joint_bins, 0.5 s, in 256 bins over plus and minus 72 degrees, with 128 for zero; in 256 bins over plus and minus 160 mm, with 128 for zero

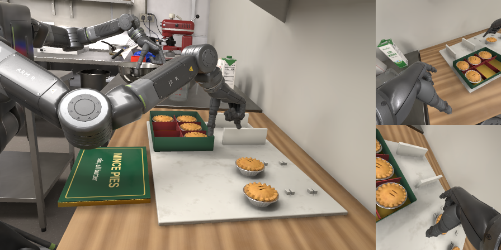R joints 61 29 -40 78 44 -76 3, 636 -213 108, 7 -11 -99, 92 39 2, 66, tips 15 -9 124, 15 102 125, 6 43 74, -10 40 66, -21 39 60. L joints 66 69 -50 105 90 -65 32, 485 274 200, -7 -42 -91, -99 16 0, 72, tips 16 12 123, 16 -106 124, 6 -44 75, -10 -40 66, -22 -39 60. Torso joints 316. Base. Camera 333 -933 375, 24 91 -33, 97 -24 7

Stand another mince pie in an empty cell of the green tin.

133 127 135 97 132 137 123 176 128 128 128 128 128 128 128 128 128 128 128 128 128 128 128 128 128 128 128 128 128 128 190 128 128 128 128 128 128 128 128 128 128 128 128 128 128 128 128 128 128 128
